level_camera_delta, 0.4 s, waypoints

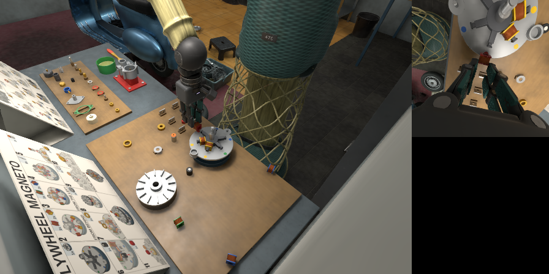R -29 562 599, 0 100 0, -74 0 -67, 21. Base. Camera 655, 2 74 67, 100 -3 0

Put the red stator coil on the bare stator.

R502504496500500500479 B500500500
